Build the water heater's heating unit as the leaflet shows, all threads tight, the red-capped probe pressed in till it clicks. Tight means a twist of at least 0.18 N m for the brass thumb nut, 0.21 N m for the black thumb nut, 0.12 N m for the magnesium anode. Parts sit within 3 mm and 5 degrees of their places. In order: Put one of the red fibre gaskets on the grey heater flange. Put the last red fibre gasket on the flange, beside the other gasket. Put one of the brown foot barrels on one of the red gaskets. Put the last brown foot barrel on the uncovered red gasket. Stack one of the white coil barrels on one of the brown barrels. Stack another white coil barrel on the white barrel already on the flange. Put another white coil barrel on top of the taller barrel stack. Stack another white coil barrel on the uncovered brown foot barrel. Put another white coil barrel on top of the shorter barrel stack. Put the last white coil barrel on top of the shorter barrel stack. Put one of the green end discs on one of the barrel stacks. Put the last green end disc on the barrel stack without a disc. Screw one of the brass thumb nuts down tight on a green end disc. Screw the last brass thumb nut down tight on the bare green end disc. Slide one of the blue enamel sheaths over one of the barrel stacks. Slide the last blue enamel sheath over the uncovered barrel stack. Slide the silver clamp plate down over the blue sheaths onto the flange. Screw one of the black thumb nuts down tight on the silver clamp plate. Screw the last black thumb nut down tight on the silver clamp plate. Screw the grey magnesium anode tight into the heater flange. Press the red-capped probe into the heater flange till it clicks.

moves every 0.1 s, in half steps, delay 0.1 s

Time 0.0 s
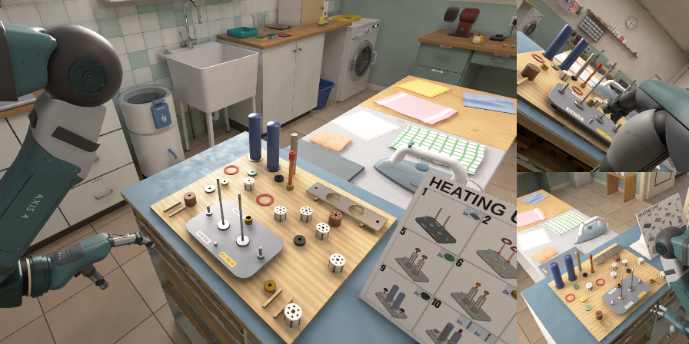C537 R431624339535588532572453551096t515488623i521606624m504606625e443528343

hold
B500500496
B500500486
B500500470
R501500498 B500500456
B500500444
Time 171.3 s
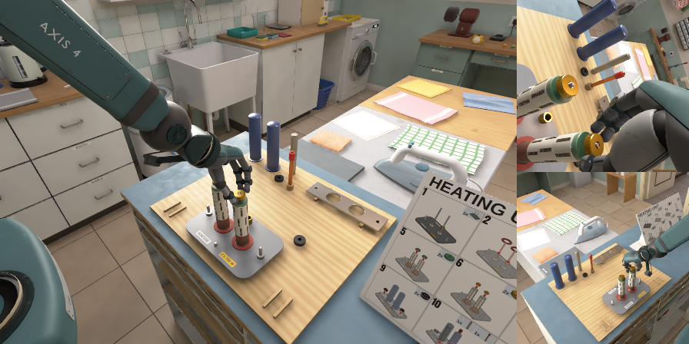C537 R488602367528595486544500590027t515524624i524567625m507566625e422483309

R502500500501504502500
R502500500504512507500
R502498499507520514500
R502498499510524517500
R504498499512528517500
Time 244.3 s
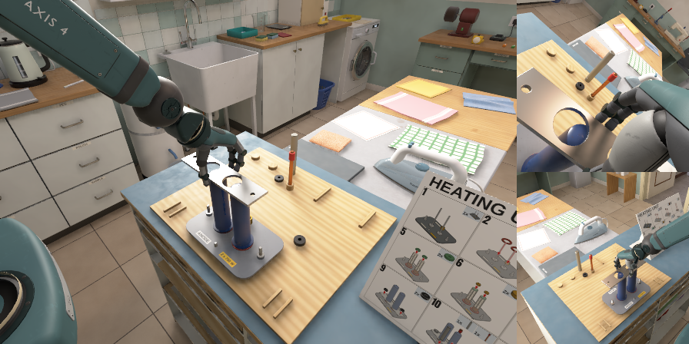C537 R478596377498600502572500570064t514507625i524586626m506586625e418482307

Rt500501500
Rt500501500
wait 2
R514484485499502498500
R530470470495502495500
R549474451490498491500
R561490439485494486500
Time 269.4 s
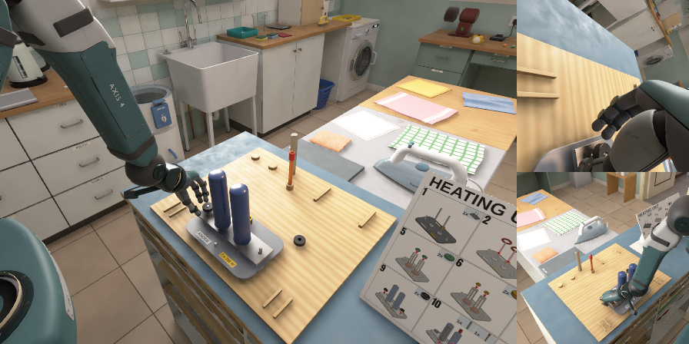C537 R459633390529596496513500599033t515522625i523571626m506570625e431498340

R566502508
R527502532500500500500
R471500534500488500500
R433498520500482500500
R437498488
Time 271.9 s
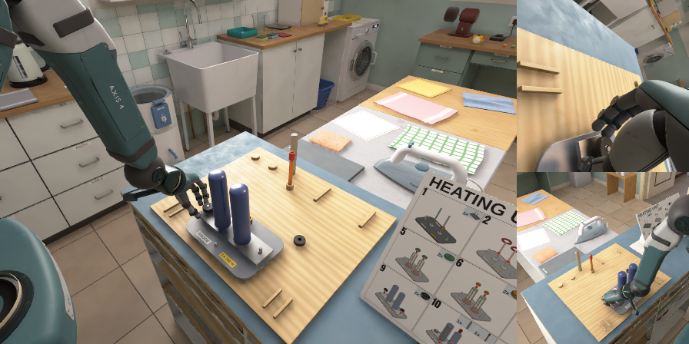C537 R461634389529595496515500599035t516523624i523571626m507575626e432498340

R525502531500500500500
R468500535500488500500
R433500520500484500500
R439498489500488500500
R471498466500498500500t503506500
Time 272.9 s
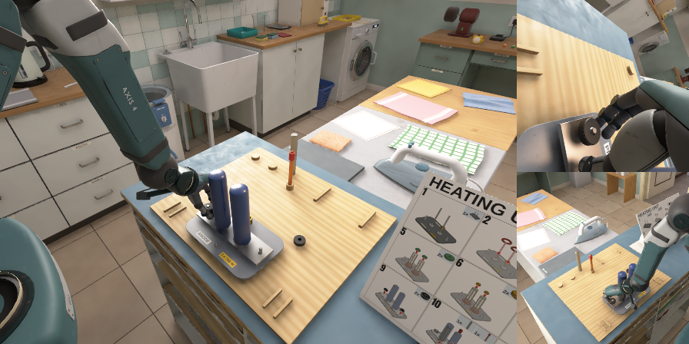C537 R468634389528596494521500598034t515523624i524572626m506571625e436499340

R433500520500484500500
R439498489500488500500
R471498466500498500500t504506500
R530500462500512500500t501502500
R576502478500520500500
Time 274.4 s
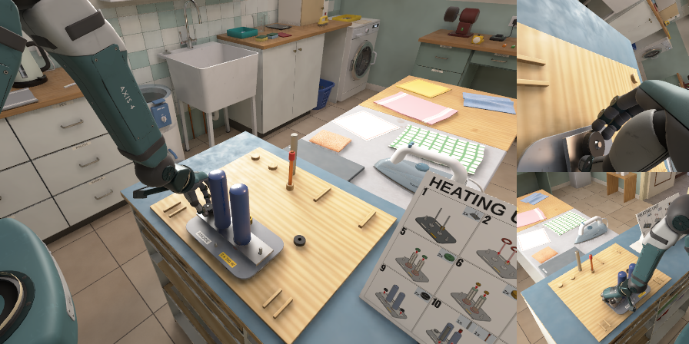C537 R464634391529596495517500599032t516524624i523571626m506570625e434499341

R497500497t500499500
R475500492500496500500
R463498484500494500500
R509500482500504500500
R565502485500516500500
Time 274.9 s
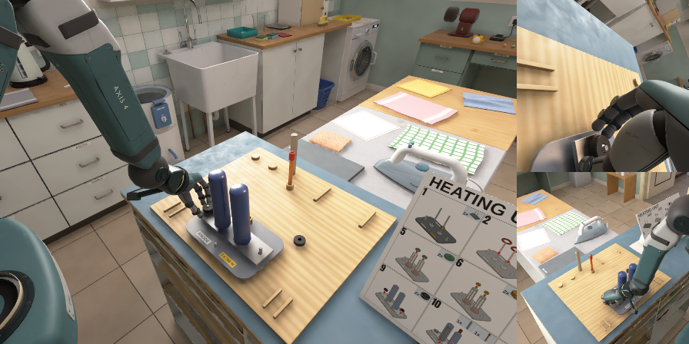C537 R460634389529596496514500599034t515523624i523571626m506573626e432498341

R566502508
R525502531500500500500
R468500535500488500500
R433500520500482500500
R439498487500488500500
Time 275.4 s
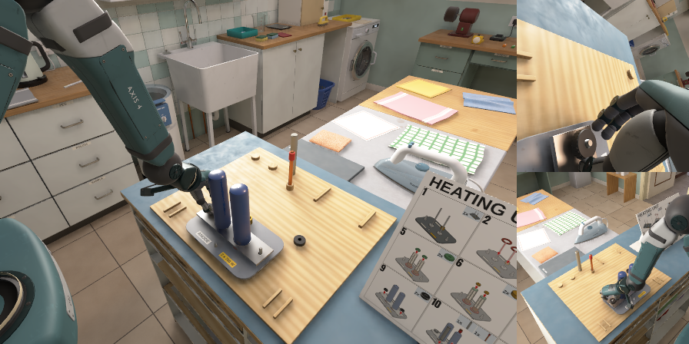C537 R466634393529596495517500598036t512520624i523571626m506571625e435500342

R472498464500498500500t504506500
R532500465500512500500t501502500
R577502480500520500500
R566502508
R525502531500500500500
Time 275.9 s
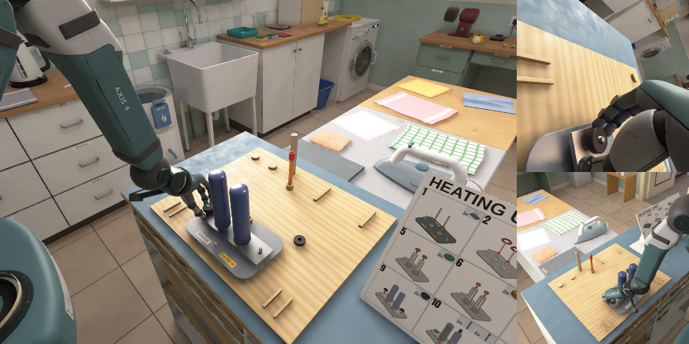C537 R465634388529596495519500598036t516523625i524574626m507573626e435499340

R470502536500488500500
R433500520500484500500
R439498487500488500500
R471498466500498500500t504506499
R532502465500512500500t501502500
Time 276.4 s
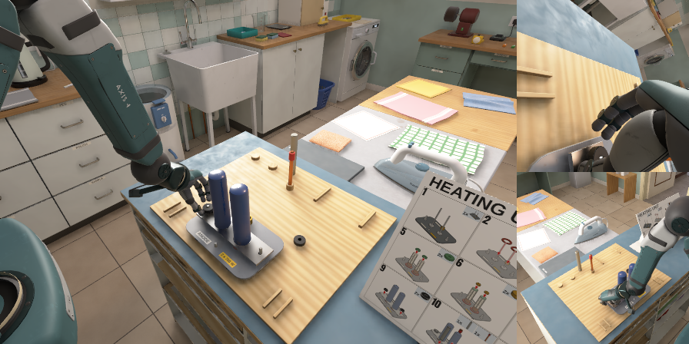C537 R459634392529596496512500599035t514521625i523571626m506570625e432499342

R575502480500520500500
R566502508
R525502531500500502500
R471502534500488500500
R434502518500482500500
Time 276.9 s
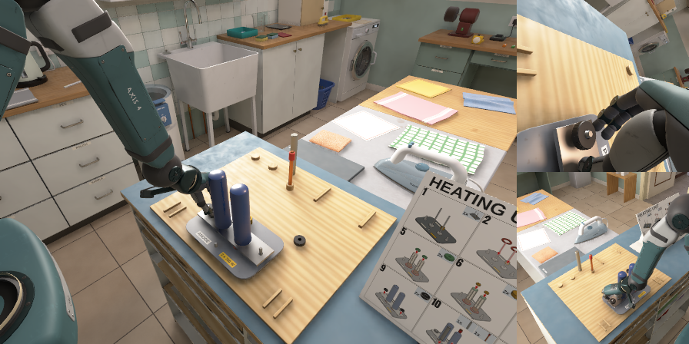C537 R469634391528596494520500598033t515523625i523570625m506571625e436500341

R439500487
R471498466500498500500t504506499
R532500465500512500500
R577500480500520500500t500501500
R566502508t500499500
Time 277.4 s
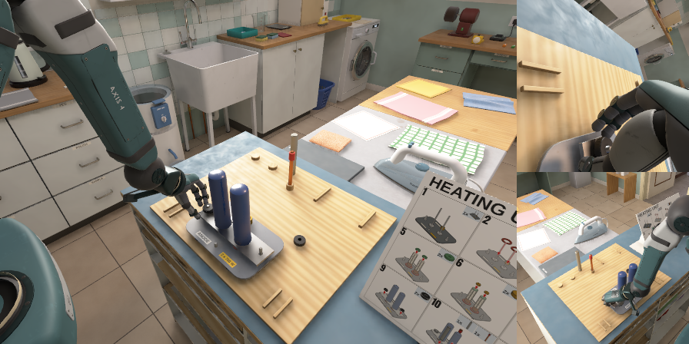C537 R461634389529596496515500599034t516523624i523570626m507575626e433498340

R525504531500500500500
R471502534500488500500i500499500
R433502520500484500500
R439500489500488500500t503503500
R471500466500498500500t504506500
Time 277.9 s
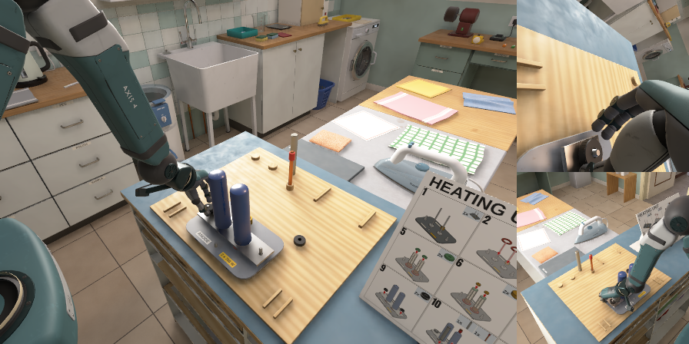C537 R462635393529596496514500599038t512518625i523570625m506571625e433500342

R532500465500512500500t501502500
R576500478500520500500
R566502508
R527502532500500500500
R473504534500488500500
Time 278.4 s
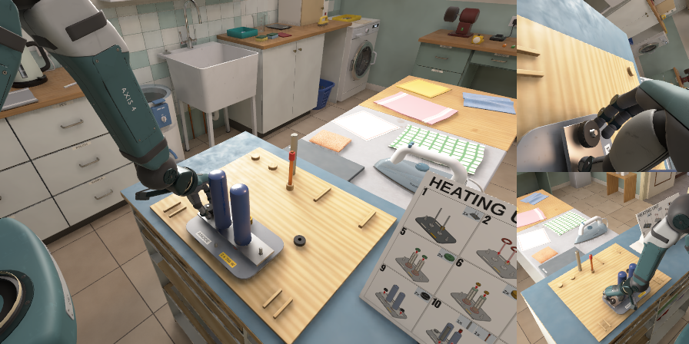C537 R468634389529596494521500598033t516523624i524571625m506571625e436499340

R439502522498484500500
R464500497500492500500
R509498482500504500500t506507500
R523500483500508500500
R512500493t500501500
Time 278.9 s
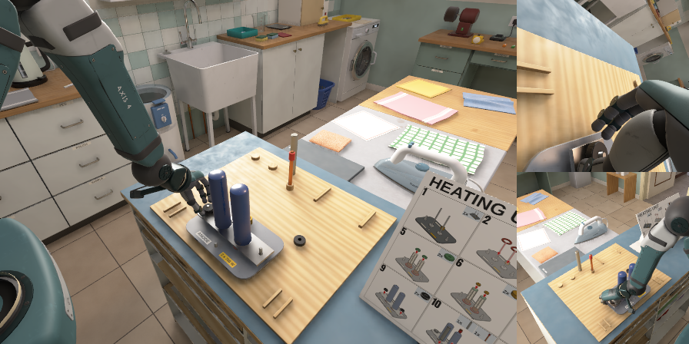C537 R463635392529596495515500599033t515522625i524570625m506570625e433499342

hold
hold
R498500500500484485500t499499500i500502500m500501500
R494502499497468472500
R492504498499462465500t500499500
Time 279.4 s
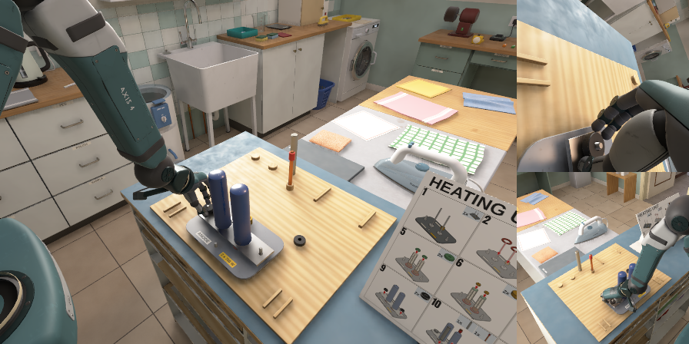C537 R464635391533594496512500599033t515523625i524571626m506571625e434499342

R492504498500466465500t500506500i500495500m500496500
R497502497501480478500t500506500
Rt500501500i500494500m500495500
Ri500494500m500495501
Ri500494500m500496500
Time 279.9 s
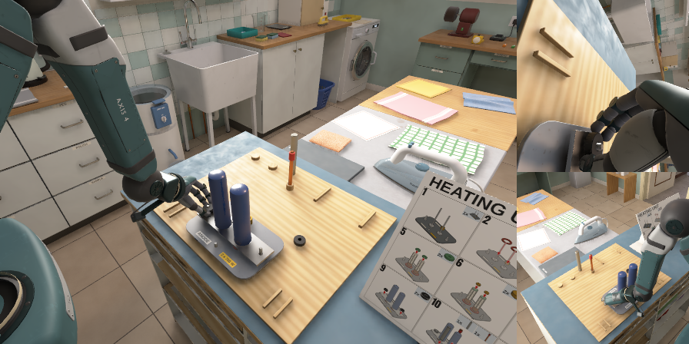C537 R463635391553585506489500599027t515525625i524567626m506567625e434502344

Ri500497500m500495500
R500500500t500503499m500499499
Rt501514497i499494498m500495498
Rt502524493i498489496m500490496
Rt503530489i498485494m499487494
R500500500500502502500t503529490m499487494
R502498500499510512500
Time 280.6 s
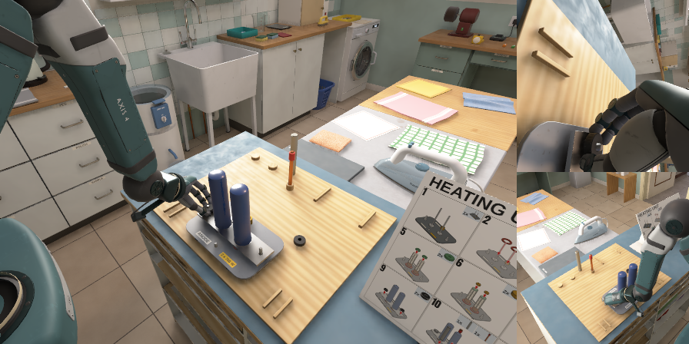C537 R464635391553585506490500599022t515526624i524562625m506563625e434502345

R503498503499520522500
R506498501500526527500t503529490
R506498501500528527500
R506498501501530527500
R506498500503534528500
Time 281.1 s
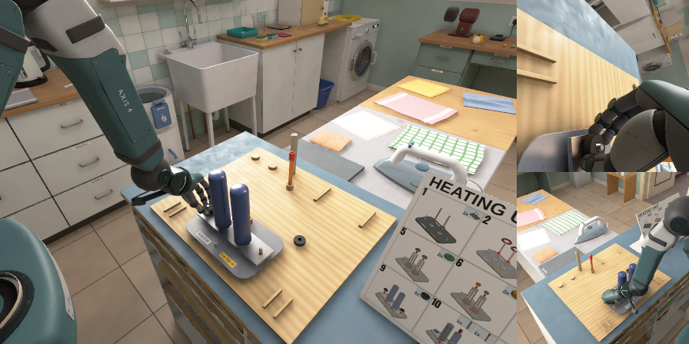C537 R464635391534594497510500600020t514526624i524561625m506563624e434500342

R508498500506536526500
R508498500508538527500
R509498498510538525500
R507498498511538523500t508529490i497489496m499486495
R505498497506524516500
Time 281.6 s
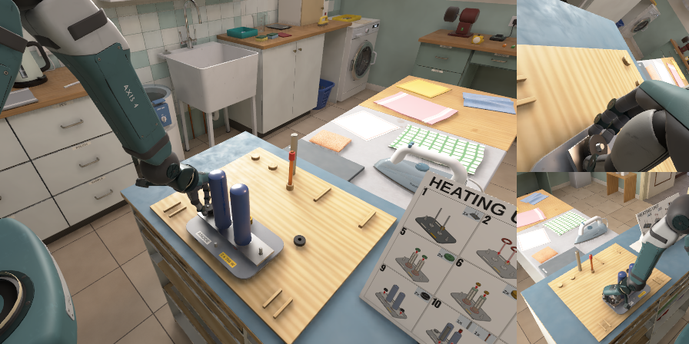C537 R464635391510599496541500591020t511527624i524559624m506563624e435499340

hold
hold
Rt507522493i499492497m500489496
R503498497499496498500t503508498i500497499m500496499
R500500498494474482500t500499500i500501500m500501500
R496502499488452466500t500497500i499503500m500503500
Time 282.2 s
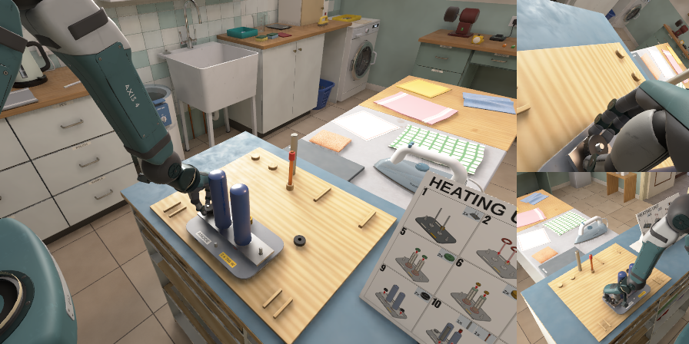C537 R464634391505600497547500588020t512527624i524560625m506564625e435499340

R494502499488442458500t499496500i499505500m500505500
R492502498491442454500t500494500i500510500m500508500
R493504496493446453500t502496500i500510500m500505500
R493504496499454456500t503507500i500498500m500496500
R495504497501472471500t502507500i500497500m500496500
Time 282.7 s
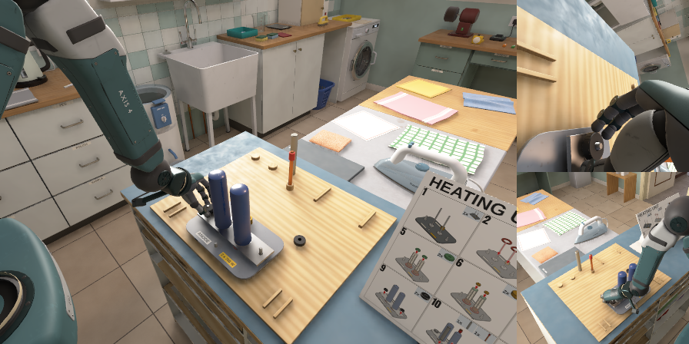C537 R464635391542591500502500600036t513520624i524571625m506572625e434500343

Rt501507500i500496500m500496500
R500500500t501500500i500496500m500496500
Rm500496500
Ri500496500m500495500
Rt501508498i500499499m500499499
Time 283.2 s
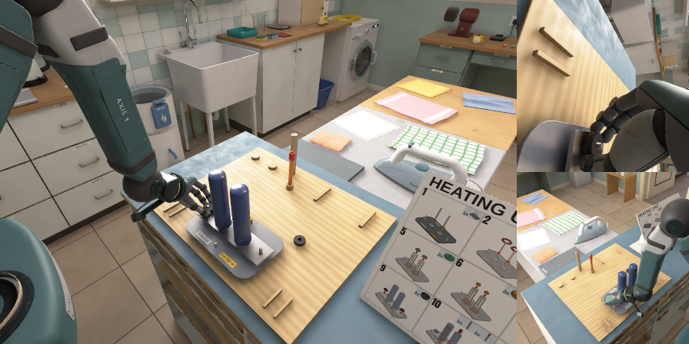C537 R464635391553585506489500599026t515525625i524565625m506565625e434502345

Rt502519495i499495498m500495497
Rt503528490i498490496m500490495
Rt503529490i498488496m500488495
R500498502500502502500
R501498502499510512500
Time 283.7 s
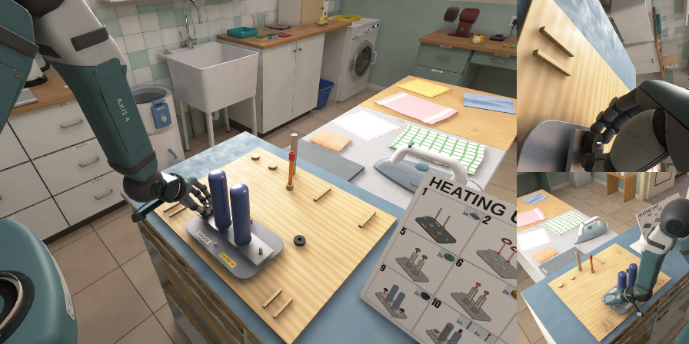C537 R464635391553585506490500599021t515528624i523564625m506564624e434502345

R503496503499520520500
R503496503500526527500
R505496503501530529500
R505496503503532528500
R506496501503534528500
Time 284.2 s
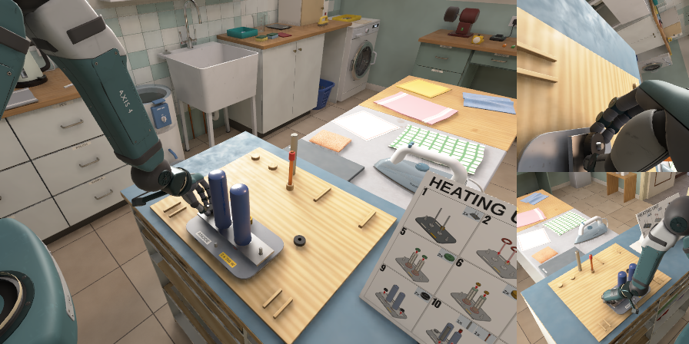C537 R464635391534594497510500600021t511528624i524563624m507564624e434500342

R508496502505536528500t509528490
R508496500508538527500
R508496500510540527500t512528490
R508496500510538525500
R506496500506526516500t515528490
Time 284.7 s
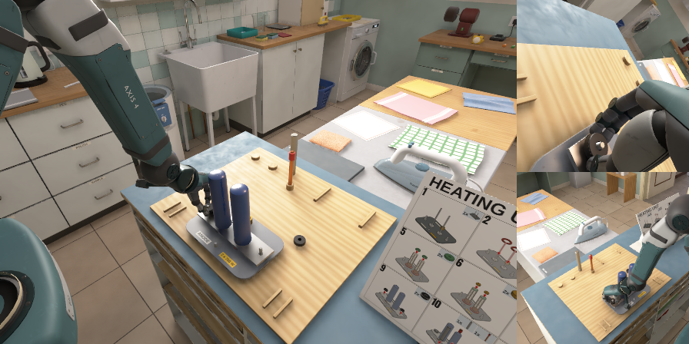C537 R464635391510599496541500591020t508528624i524562624m507564624e435499341

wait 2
Rt513522493i499494498m499491497
Rt505507498i500498499m500497499
Rt500499500i500501500m500501500
Rt500497500i500503500m500503500
Rt501496500i500505500m500505500
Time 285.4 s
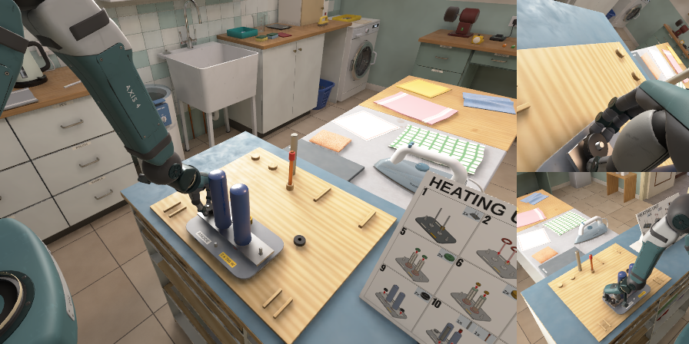C537 R464635391505600497547500588022t507527623i524562624m507565624e435499340

Rt505492501i500510501m500509501
Rt507494501i500507501m500506501
Rt506497501i500505501
Rm499500500
Rt502501500
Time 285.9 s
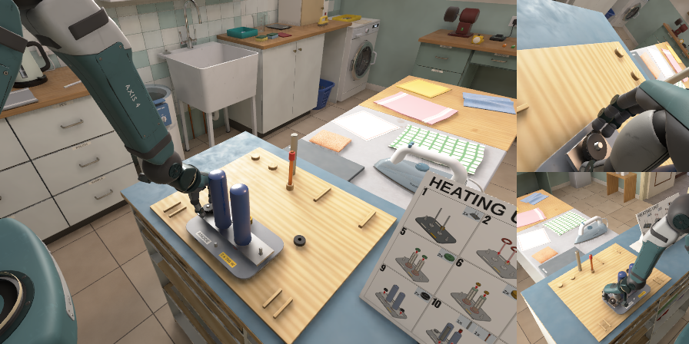C537 R464634391505600497548500588039t513519624i524572625m507573625e435499340

hold
hold
R501470504
R503440513t500501500
R511424532501502502500
R526426552501506504500
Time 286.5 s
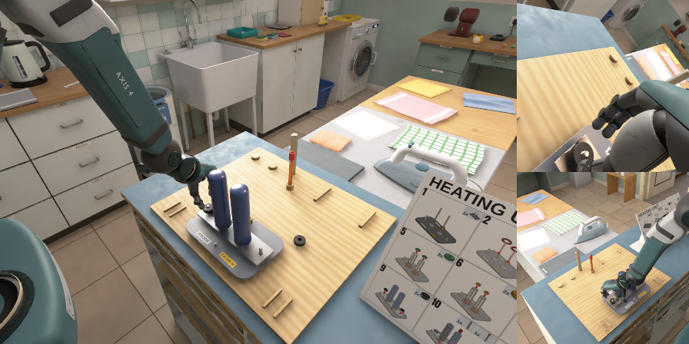C537 R465626393504600498548500588038t515520625i524573625m506573625e432495336

R556442547500514508500
R584460527500522508500
R600482502502528507500
R607496484503530505500
R605508467503530505500
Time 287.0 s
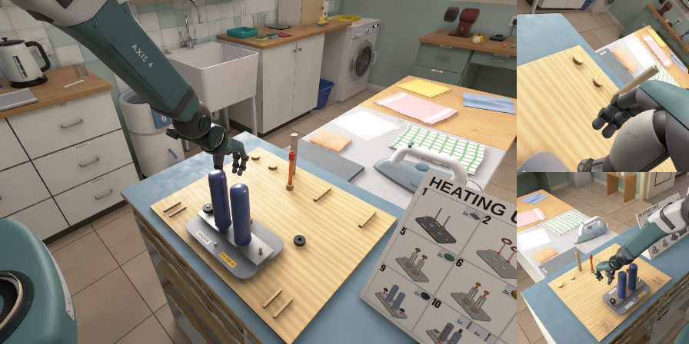C537 R483615400497600499562503578037t515521625i524573625m506573625e434494332

R600518453501530504500
R591526440503530505500
R583530432503530505500
R575536424503530505500
R570538419503530503500
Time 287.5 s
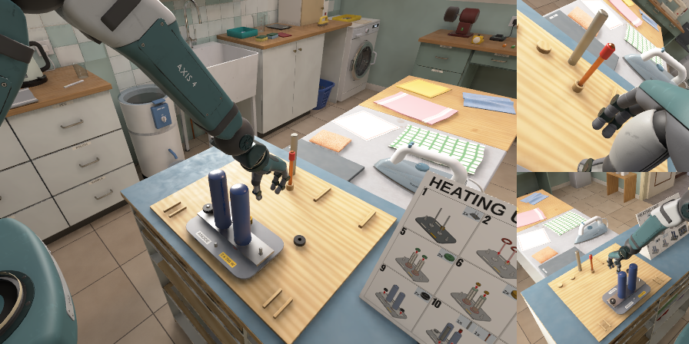C537 R506621387492600502581505558037t515521625i524573625m506573625e446499330

R564540417503530503500
R556540417503528503500
R545534429501522502500
R532526446501516502500
R518514469502510500500
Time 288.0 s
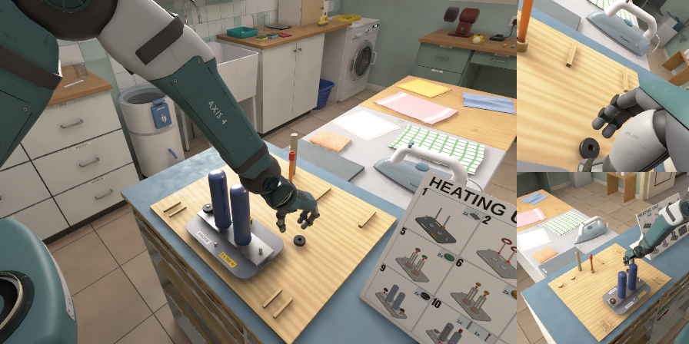C537 R520631368490599507592507537037t515521625i524573625m506573625e457504326

hold
R501500496
hold
R502504500
R512524509500498500500
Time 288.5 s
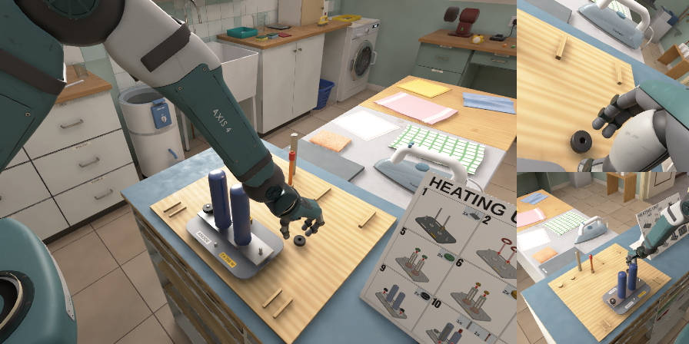C537 R522632366490599508594507534037t515521625i524573625m506573625e459505325

R520544519
R516550516
R506540508
R500522500
hold
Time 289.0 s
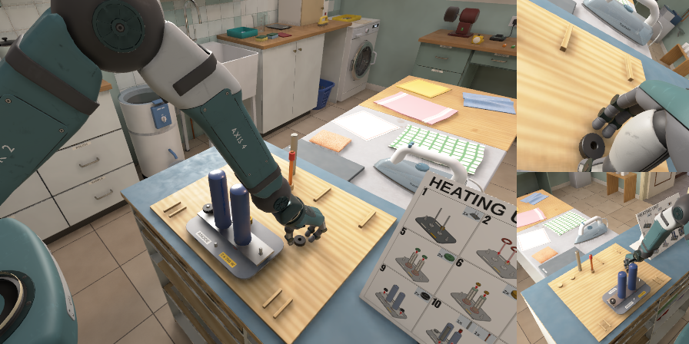C537 R525642369490599508593507535037t515521625i524573625m506573625e464512328

hold
Rt500505500i500495500m500496501
hold
Rt500505500i500495500m500495500
Rt500505500i500495500m500494500
Rt500505500i500495500m500495500
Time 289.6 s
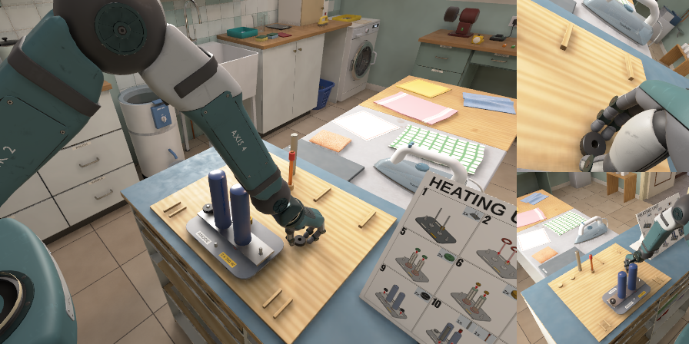C537 R525642368490599508593507535028t515525625i524568625m506569625e465513328

Rt500502500i500497500m500495500
Rt500499500i499500500m500495500
Rt501504499i499498499m500499499
Rt501509498i499496499m500499499
Rt501510498m500499499
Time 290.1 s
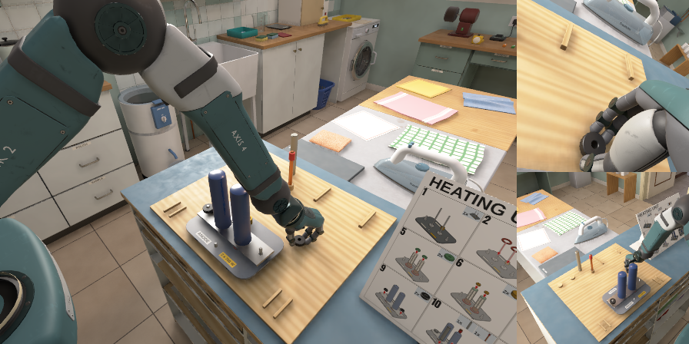C537 R525642368490599508593507535024t515526625i524565626m506563626e465513328

Rt500507498
hold
hold
R500492500t501506499
R503480497
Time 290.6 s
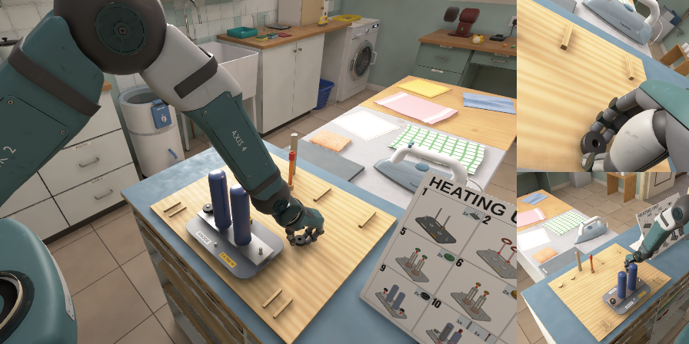C537 R525642368490599508593507535022t515528624i524566626m506564625e465513328

R510460484500502500500
R512444470500506500500
R486440455500506500500
R451446449500504500500
R419466453
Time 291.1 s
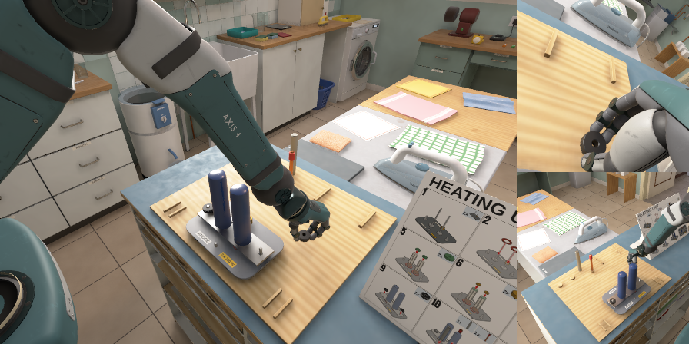C537 R525632363491599508594506532022t515528624i524566626m506564625e460505323

R404488462500498502500t501508499i500495499m500497499
R415500470
R438500476t501509498
R466500487
hold
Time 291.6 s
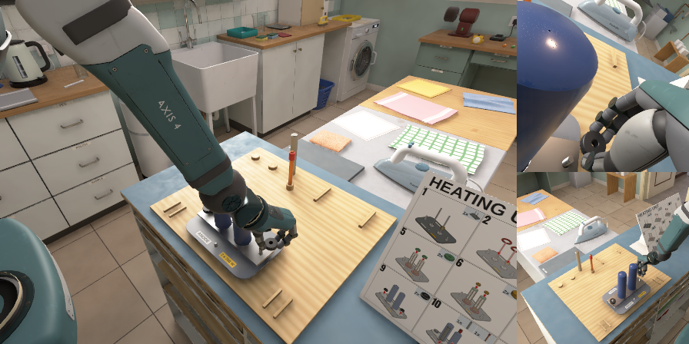C537 R505627353490599508594507532022t515528625i525565626m506564625e449495318

Rt501508498
R500500500
R498500501500498500500
R488504507500496500500
R480508514500494500500
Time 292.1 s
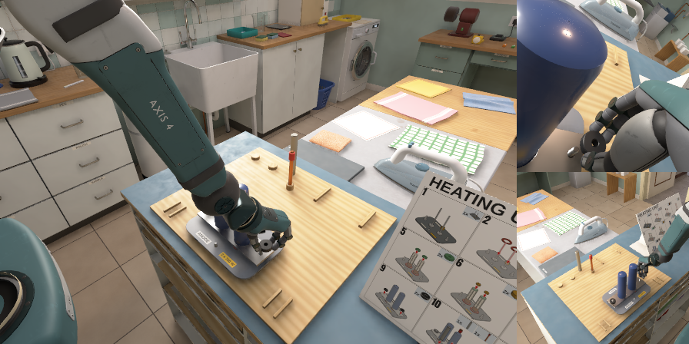C537 R503627353490599508594507533022t515528625i525566626m506564625e448495317

R483510510
R493508504
R500506502
R500506500i498494498
R500506500
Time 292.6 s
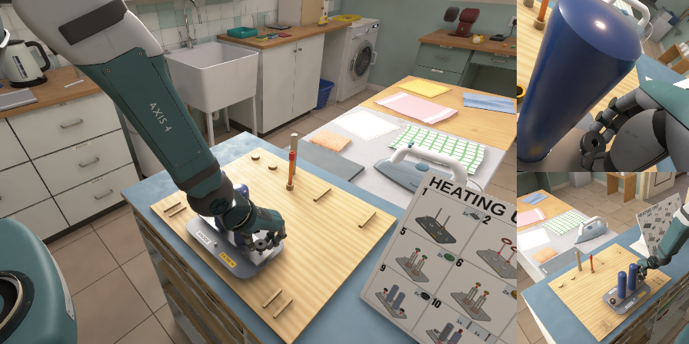C537 R500629355490599507593507535022t515528625i525566626m506564625e448495319

R500504500
R500504500
R500504500
R500504500
hold
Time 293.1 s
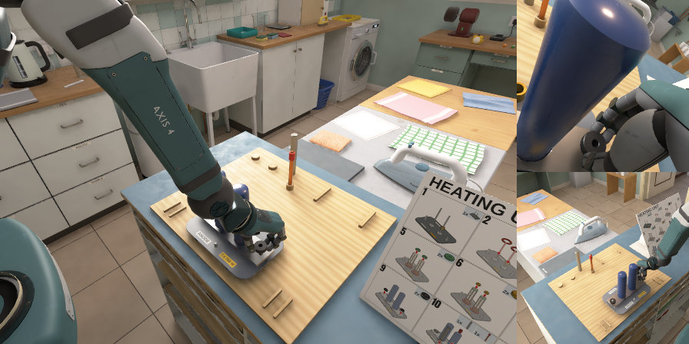C537 R500631355490599507593507535022t515528625i524565625m506564625e449496320

hold
hold
R500504500
R500508500
R500512500
R500510500
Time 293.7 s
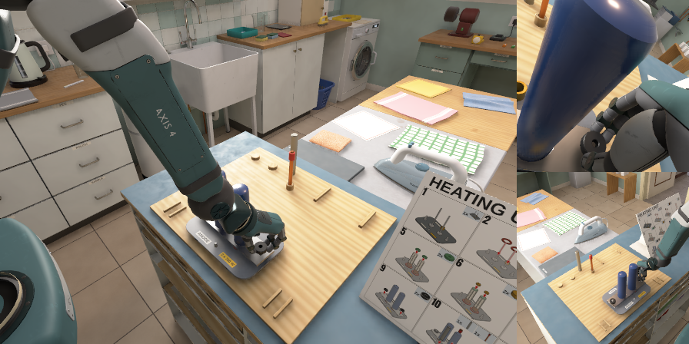C537 R500632355490599507593507535022t515528625i524565625m506564625e450497320

R500506500
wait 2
Rt500504499i500497499m500498499
Rt500499500i500500501m500500501
Rt500498500i500502500m500502500
Rt500496500i500504500m500504500
Rt500495500i500505500m500507500
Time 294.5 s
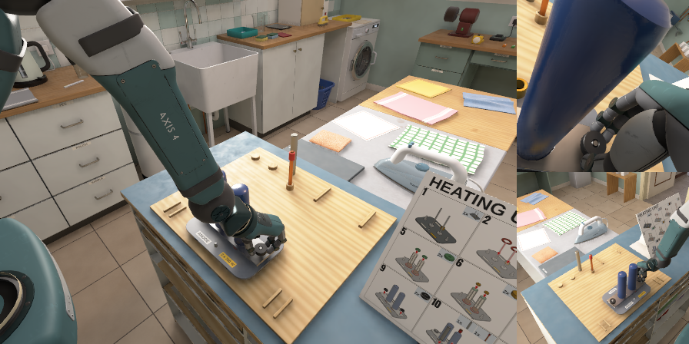C537 R500633355490599507593507535025t515526625i524567626m506565625e451498321

Rt500497500i500504500m500506500
Ri500501500m500503500
hold
R500500500500498498500
R498498501501498494500t501500500
R498498501504498491500
